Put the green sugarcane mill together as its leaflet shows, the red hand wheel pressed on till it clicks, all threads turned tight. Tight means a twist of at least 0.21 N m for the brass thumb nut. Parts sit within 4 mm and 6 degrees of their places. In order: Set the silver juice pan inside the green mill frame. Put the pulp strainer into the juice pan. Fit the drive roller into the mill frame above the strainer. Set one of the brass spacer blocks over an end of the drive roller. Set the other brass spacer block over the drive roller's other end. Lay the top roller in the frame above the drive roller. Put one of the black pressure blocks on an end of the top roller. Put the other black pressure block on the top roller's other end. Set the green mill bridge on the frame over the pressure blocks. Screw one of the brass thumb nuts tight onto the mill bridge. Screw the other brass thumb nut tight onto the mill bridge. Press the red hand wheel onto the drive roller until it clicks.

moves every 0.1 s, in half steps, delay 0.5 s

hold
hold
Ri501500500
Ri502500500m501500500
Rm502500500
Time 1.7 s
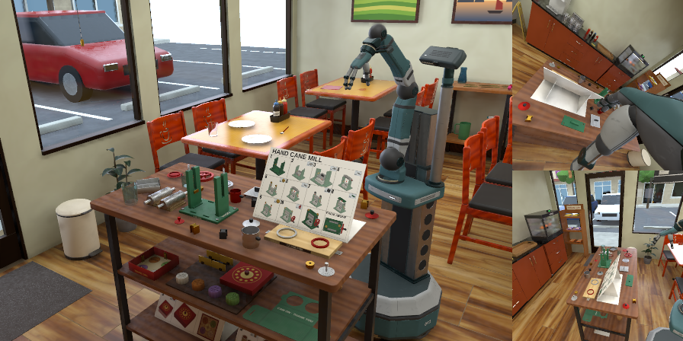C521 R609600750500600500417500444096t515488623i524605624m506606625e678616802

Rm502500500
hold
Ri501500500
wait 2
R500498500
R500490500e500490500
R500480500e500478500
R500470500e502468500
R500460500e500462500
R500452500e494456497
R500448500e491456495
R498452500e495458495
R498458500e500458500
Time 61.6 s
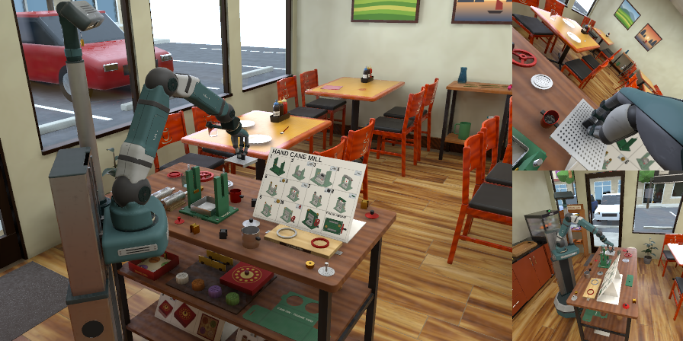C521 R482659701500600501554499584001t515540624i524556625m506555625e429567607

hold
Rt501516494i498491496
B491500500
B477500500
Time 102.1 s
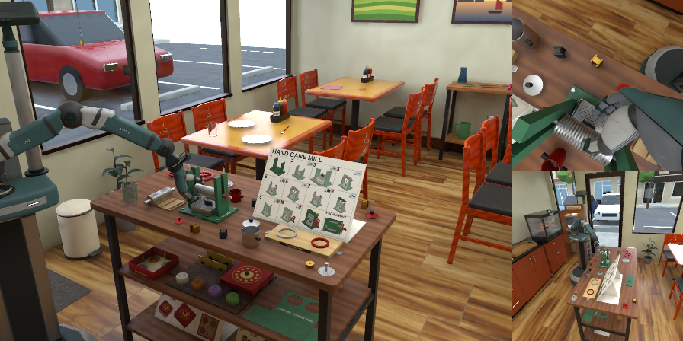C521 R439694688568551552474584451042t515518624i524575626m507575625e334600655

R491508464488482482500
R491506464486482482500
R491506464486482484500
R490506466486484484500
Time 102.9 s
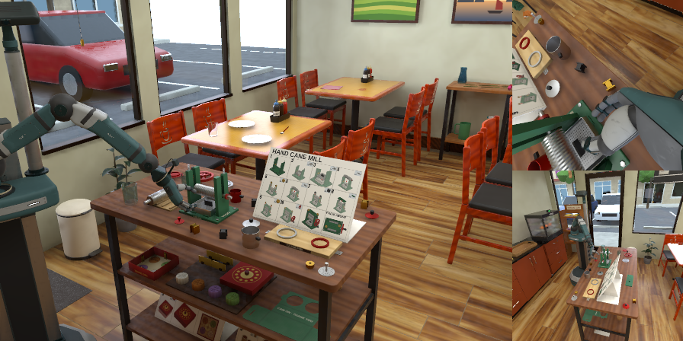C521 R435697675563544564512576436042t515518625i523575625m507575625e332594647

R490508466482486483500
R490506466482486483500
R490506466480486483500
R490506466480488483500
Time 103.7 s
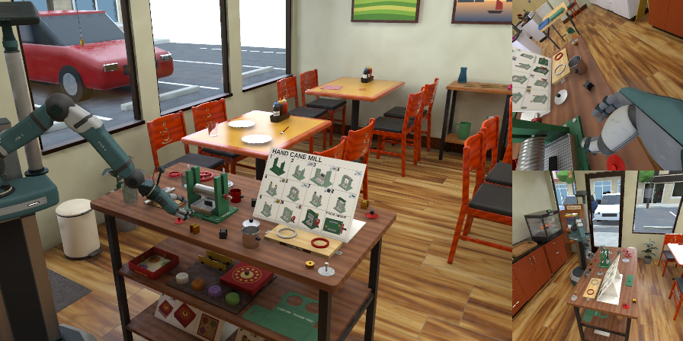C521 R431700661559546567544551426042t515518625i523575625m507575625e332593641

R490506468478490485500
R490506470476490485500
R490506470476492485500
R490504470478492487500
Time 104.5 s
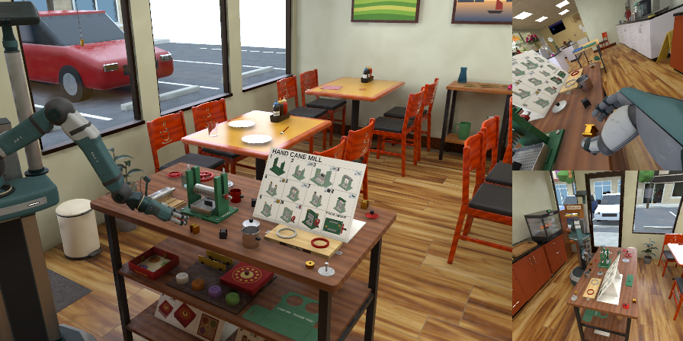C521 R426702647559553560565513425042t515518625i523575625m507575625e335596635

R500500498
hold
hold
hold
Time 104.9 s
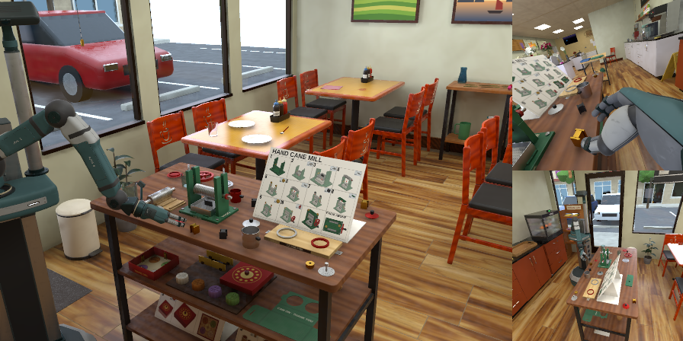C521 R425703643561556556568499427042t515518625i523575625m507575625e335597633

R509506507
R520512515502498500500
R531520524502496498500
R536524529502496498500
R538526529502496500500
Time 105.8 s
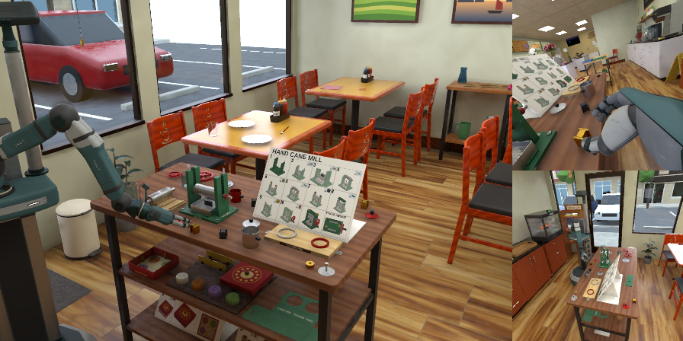C521 R431707647560555558570499428042t515518625i523575625m507575625e339603635

R500520500
R500510498
hold
R498502500
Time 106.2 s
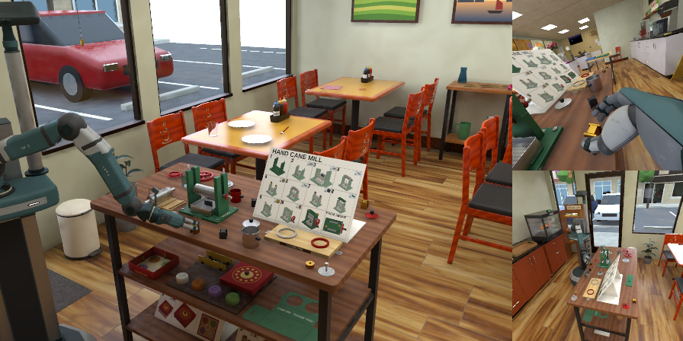C521 R437714652559555559571500430042t515518625i523575625m507575625e342611637

Rt500507500i500494500m500494500
Rt500513500i500488500m500488500
Ri500488500m500488500
Rt500502500i500498500m500499500
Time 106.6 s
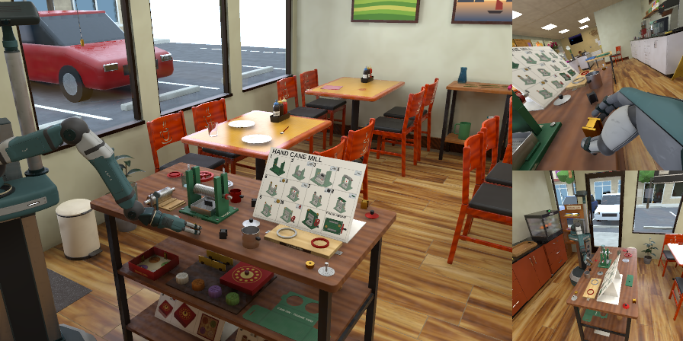C521 R437717652559555559571500430042t515518625i523575625m507575625e343613637

Rt501508497i500497498m499498498
R500500500t502517494i499493497m499494496
Rt502522492i499489496m499490496
hold
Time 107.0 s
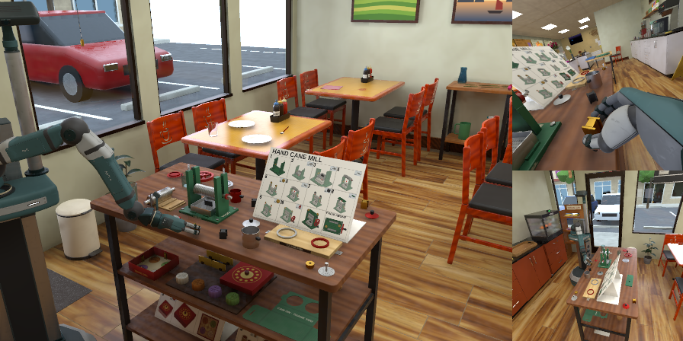C521 R437717652559555560571500430024t515527625i524566626m507566626e343613637

Rt502520494i498489497m500490497
hold
hold
R500484500
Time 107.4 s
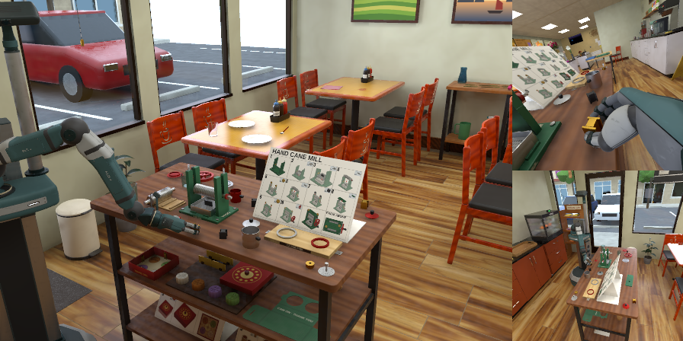C521 R437717652559555560571500430021t515530623i524566625m506566624e343613637

R500468502
R499446508502500500500
R500428516500498500500
R504414533500494500500
R505410551500492500500
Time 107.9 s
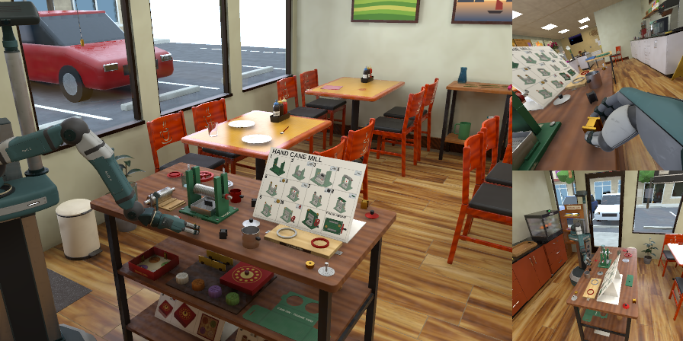C521 R437717652559555559571500430021t515530624i523566625m506566625e343612637

R504410561500490500500
R503408565500490500500
R503408565500490500500
R505408565500490498500
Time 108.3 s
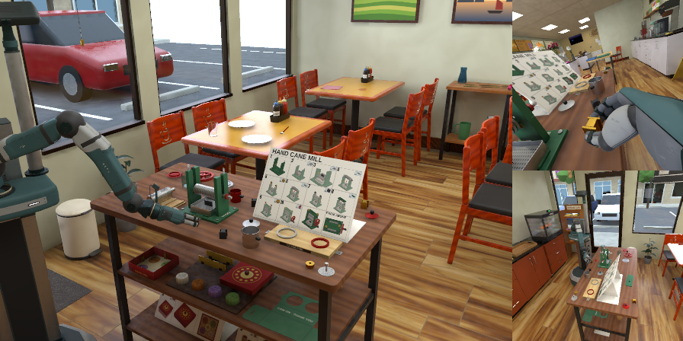C521 R437704654558554560572500430021t515530624i523566625m506566625e338602639

R506410563500490498500
R504414561500490500500
R501428551500492500500
R501448536500494500500
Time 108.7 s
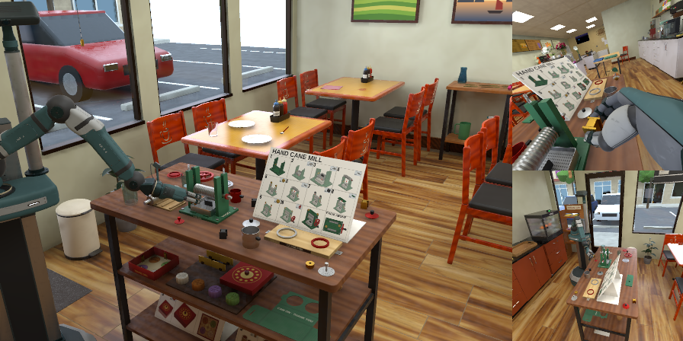C521 R438685667554554564577500436021t515530624i523566625m506566625e330590643

R501470522
R501486510
hold
R500498502
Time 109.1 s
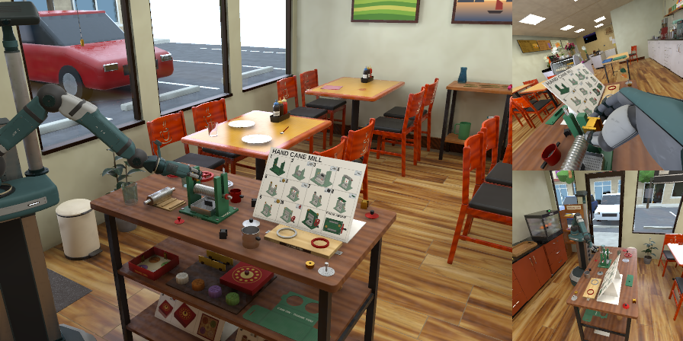C521 R439667680549554568581500441021t515530624i523566625m506566625e323583646

hold
hold
B501500501
B508500511
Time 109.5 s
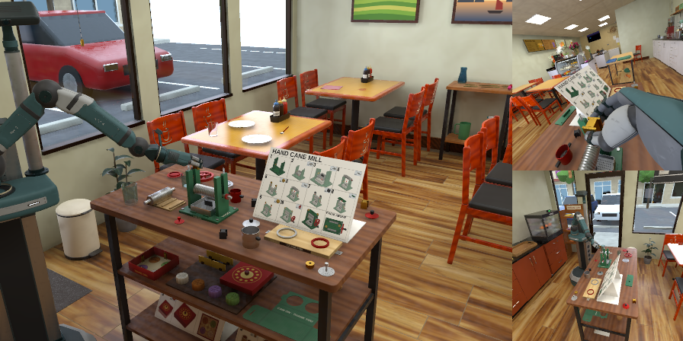C521 R440662684548554569582500443021t515530624i523566625m506566625e322582647

B519500528
R500500500500500500500 B530501545
B535502552
B533501548
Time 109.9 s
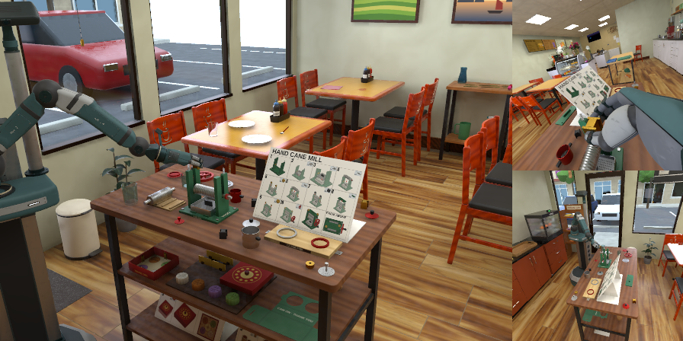C521 R440661684548554569582500443021t515530624i523566625m506566625e322582647

B524501533
hold
R498498500
hold
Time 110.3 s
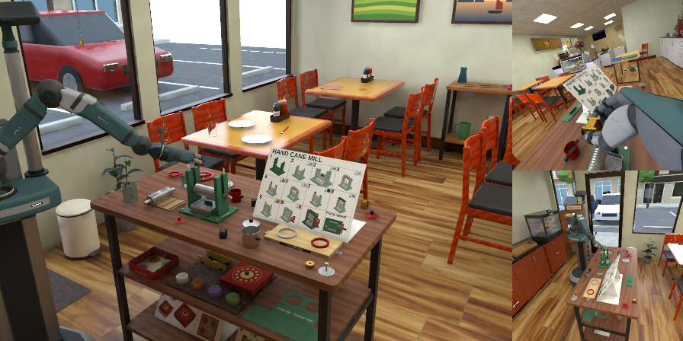C521 R441661694541554573587500451021t515530624i523566625m506566625e328582646

hold
hold
hold
R498498500
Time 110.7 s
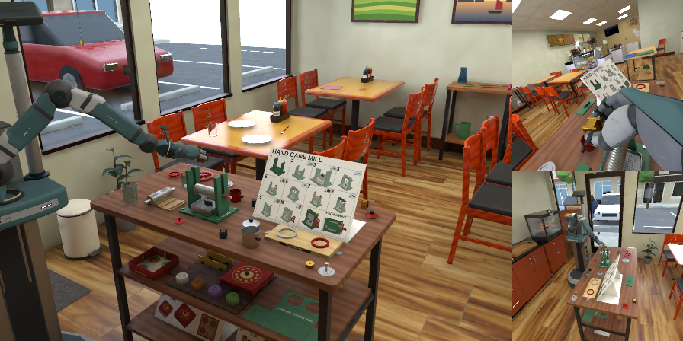C521 R442662703535554576591500458021t515530624i523566625m506566625e332582646

hold
hold
hold
R500498498
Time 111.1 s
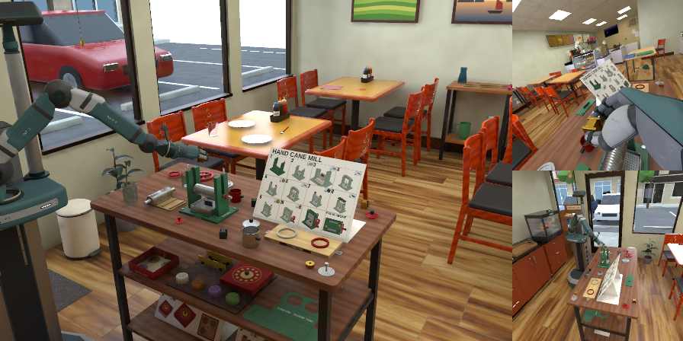C521 R442662703536554576591500458021t515530624i523566625m506566625e332582646

R509498491500502500500
R520496485500504500500
R536494473500506502500
R547492462498508502500
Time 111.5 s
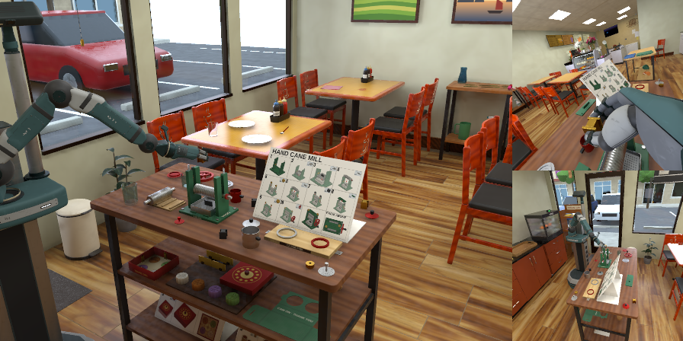C521 R442662702536554576591500458021t515530624i523566625m506566625e332582646

R550492460498508502500
R547494462500508502500
R541496467500506502500
R534502470500506502500
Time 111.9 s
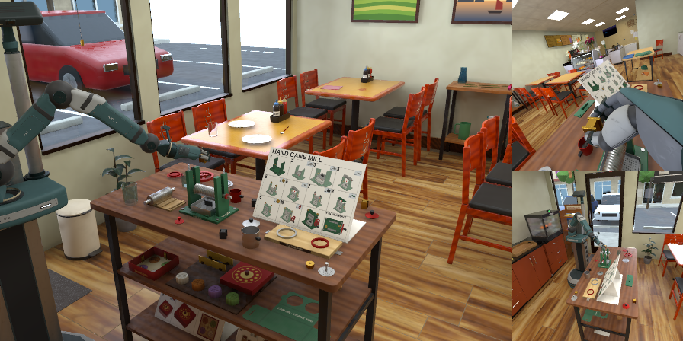C521 R446661699537555575590500455021t515530624i523566625m506566625e334583645

R528512475500504500500
R523522481500504500500
R516532484
R510536489
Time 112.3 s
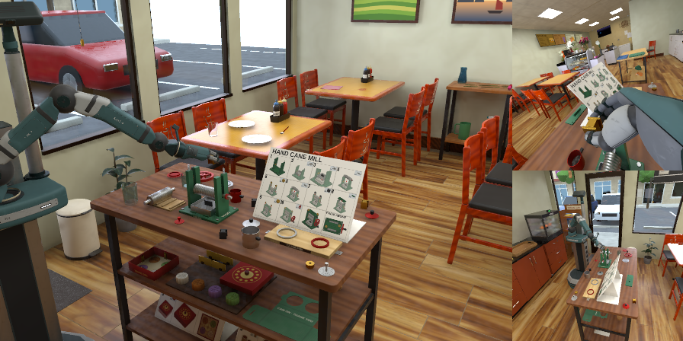C521 R456660692540556573587502451021t515530624i523566625m506566625e338587643

R505526495
R500514498500500500500
R498504498
hold
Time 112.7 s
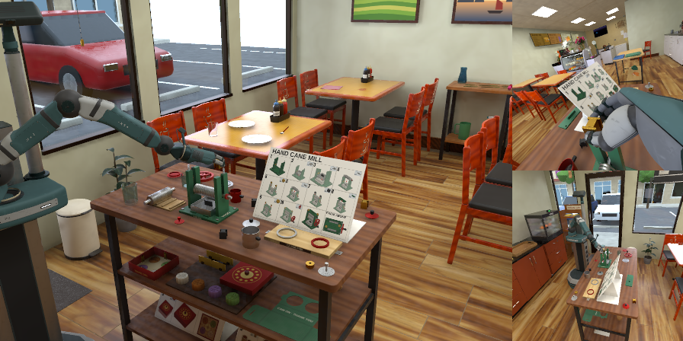C521 R461665688542556571586502448021t515530624i523566625m506566625e342591642

R500500500
hold
hold
Rt501520493m499490495
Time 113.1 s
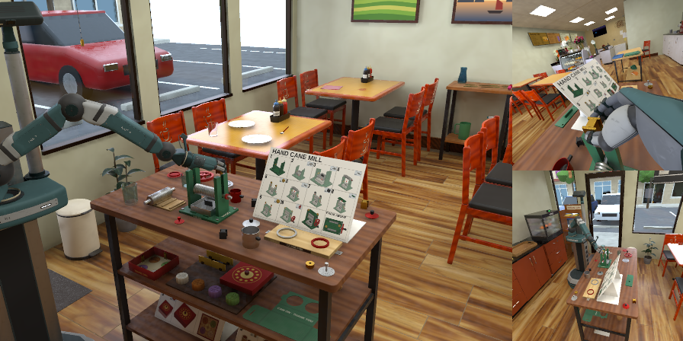C521 R462669687542556571585502448021t515530624i523566625m506566625e343593642

hold
R500500500
R498504500
R498508500
R500508500
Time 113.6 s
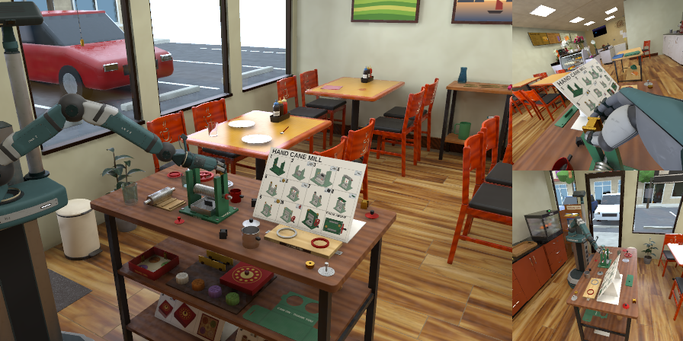C521 R462669687542556571585502448021t515530624i523566625m506566625e343593642

R500508500
R498508498
R498510498
R500512500500500500500
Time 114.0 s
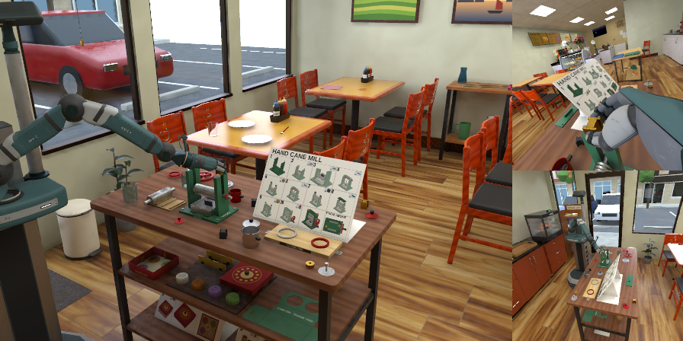C521 R462670688542556571585502448021t514530624i523566625m506566624e344594642

hold
R502498500
R502498500
hold
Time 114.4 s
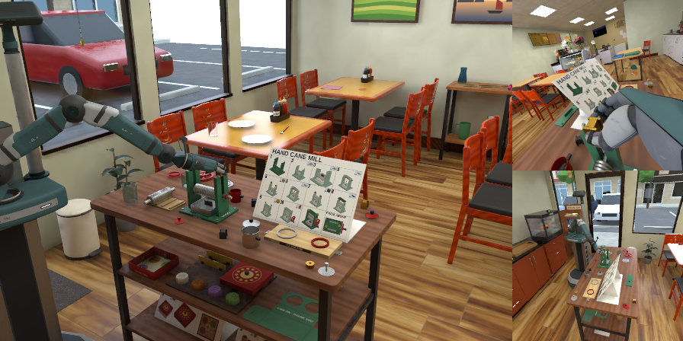C521 R462671687542556571585502448021t514530624i523565625m506566624e344594642

hold
hold
hold
hold
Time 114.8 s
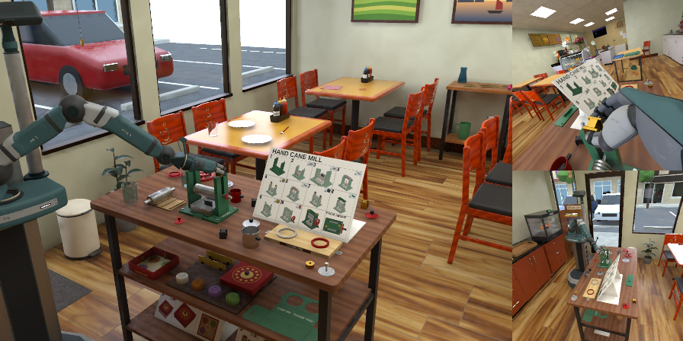C521 R462671687542556571585502448021t514529624i523565625m506566624e344595642

R500500500502500500500
R500502502
R498504500
R498504500
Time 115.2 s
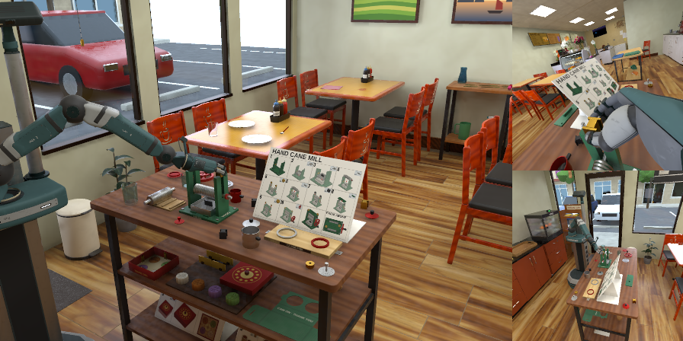C521 R462671687542556571585502448021t514529624i523565625m506566624e344595642

hold
hold
hold
R500514500
R500530500500500502500
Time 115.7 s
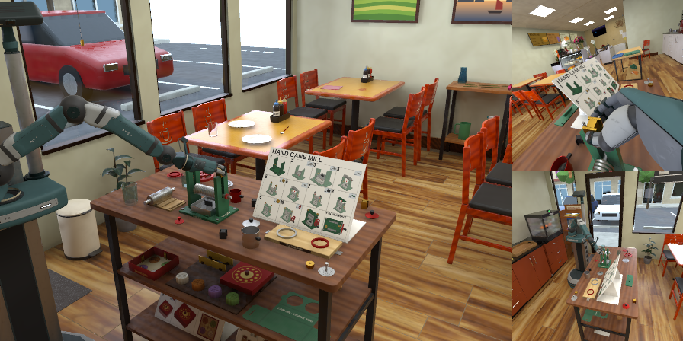C521 R462672688542556571585502448021t514529624i523565625m506566624e344595643

R502542498497500504500
R500546498497500506500
R500546498
R500540500498500502500
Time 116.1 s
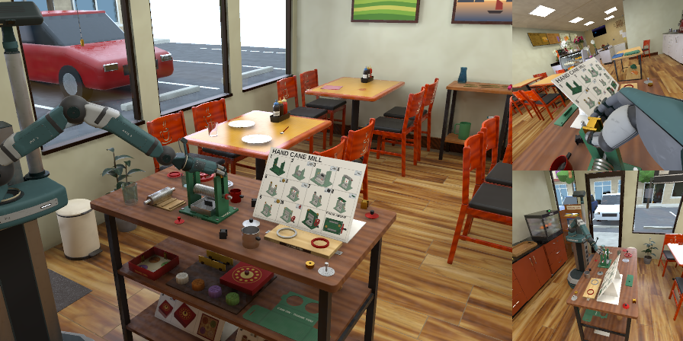C521 R462673688542556571585502448021t514529624i523565625m506566624e345596643

R500532500
R498524498500500502500
R498520498t503520493m500491497
R500514498
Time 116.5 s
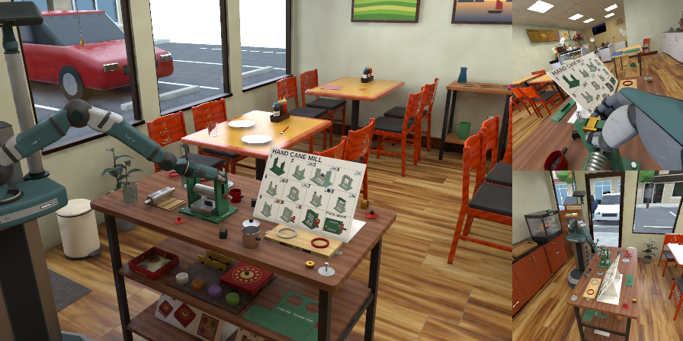C521 R462682687540558571585504448021t514529624i523565625m506566624e348601644

R500508500
hold
hold
hold
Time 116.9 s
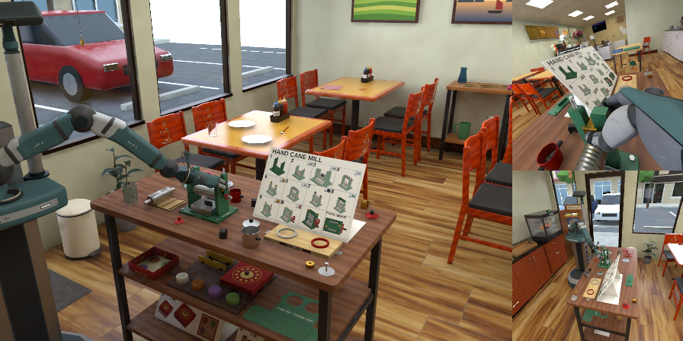C521 R462689687540559570585505448021t514529624i523565625m506566624e350604644

R500500500t501510498i500495499m500495499
Rt500501500i500500501m500499500
Rt500498500i500502500m500502500
Rt500496500i500504500m500504500
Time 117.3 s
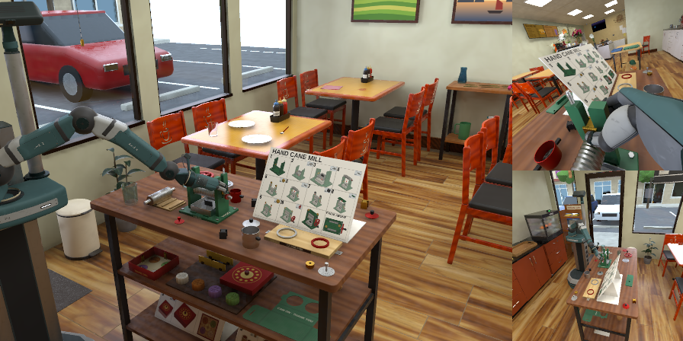C521 R462690688540559570585505448021t515529624i523565625m506566624e350605644

Rt500494500i500506499m500506500
Rt500493500i500505500m500506500
Rt500496500m500503500
hold
Ri501500500
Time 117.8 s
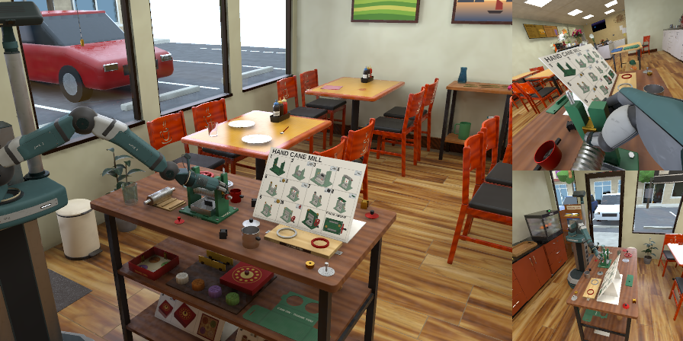C521 R462690688540559570585505448025t515527624i523567626m506567625e350605644

hold
hold
R498484500
R498466500
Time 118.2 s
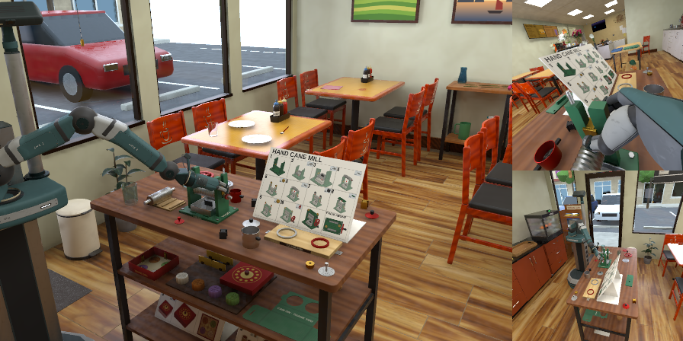C521 R462690688540559570585505448037t514521624i524572625m506573625e350605644

R498448500
R500440498t501497500i500503500m500502500
R500436500
R500436500
R498434500
R498432500
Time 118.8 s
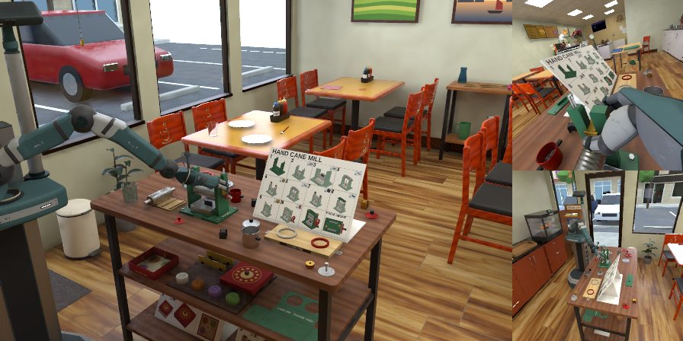C521 R462686688540559570585505448037t514521624i524572625m506573625e348601644

R498444502
R492458503
R471474506500498498500
R444484509498496498500
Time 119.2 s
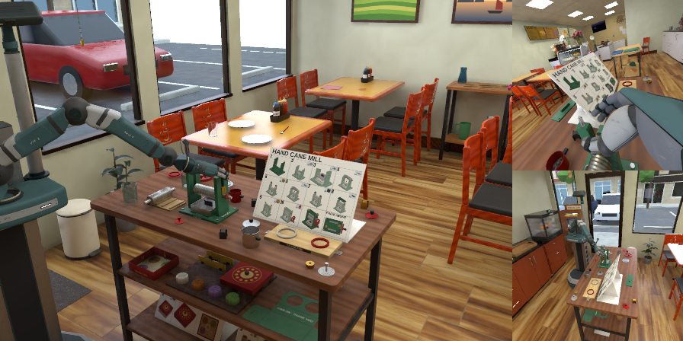C521 R462672687540559570585505448042t515518624i524575625m506575625e344594642

R418498513498492498500
R403510517498490498500
R394518520498490498500
R392518522498490500500
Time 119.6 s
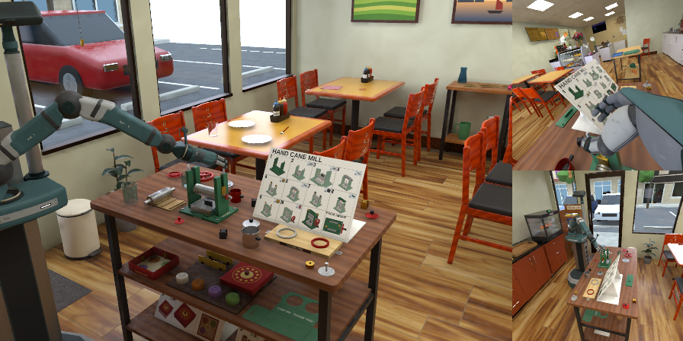C521 R461661688540559571585505448042t515518624i524575625m506575625e339588641

R392516522498488500500
R392518522498488498500
R392518522498486498500
R398516523498486498500
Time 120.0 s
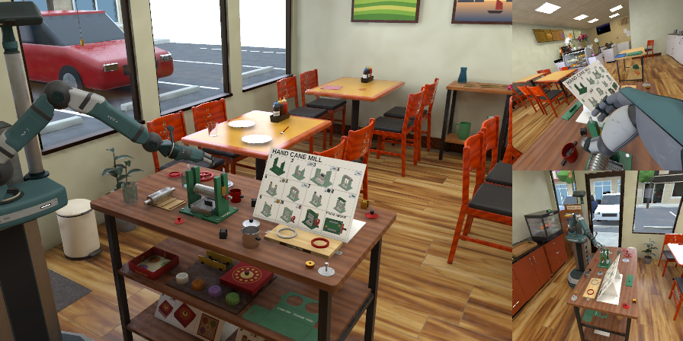C521 R443662690537559572588502453042t515518624i524575625m506575625e330578641

R417512519498488498500
R437510516498492500500
R462508511
R483504508500498500500
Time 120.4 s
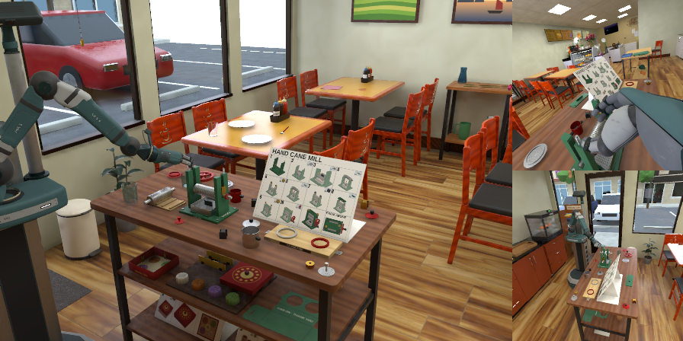C521 R420666694532559574592500460042t515518624i524575625m506575625e320571641

hold
hold
hold
hold
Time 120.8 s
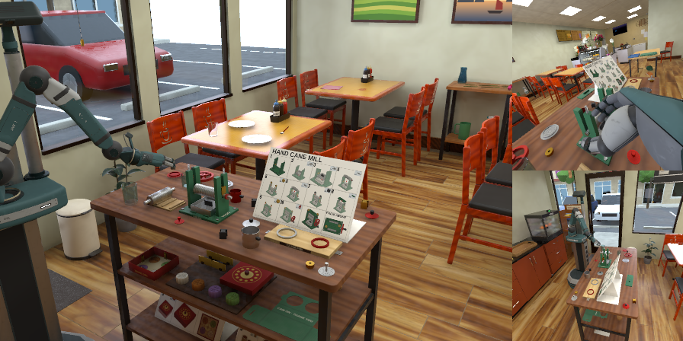C521 R404668697528560575594498466042t515518624i524575625m506575625e315569642

B500500496
B500500483
R500498498 B500500464
B500500448
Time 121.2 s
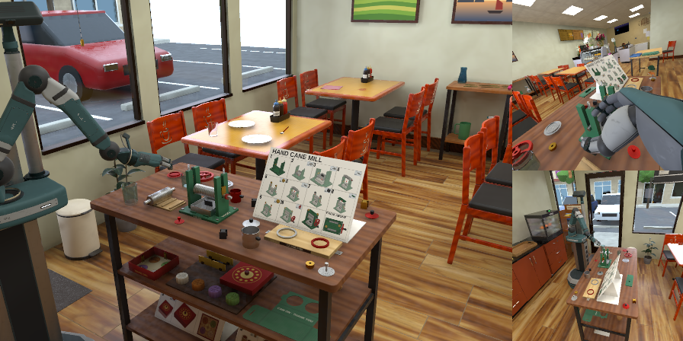C521 R403668697527560575594498467042t515518624i524575625m506575625e315569642

R501500496 B500500438
B500500436
B500500440
B501500450
B501500465
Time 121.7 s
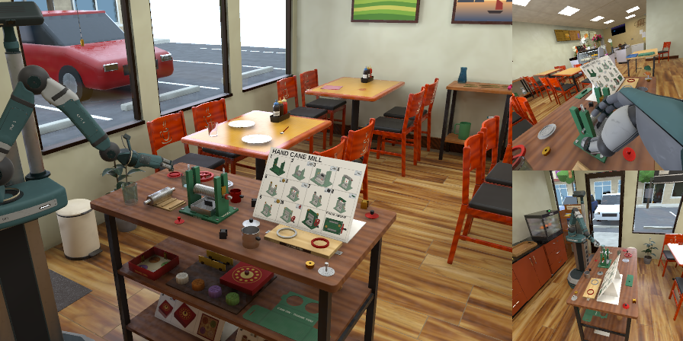C521 R407668688533560573592498461042t515518624i524575625m506575625e316569637

R500500502 B501500484
R499500504 B502500498
R499500504500500500500 B507500504
B512500506
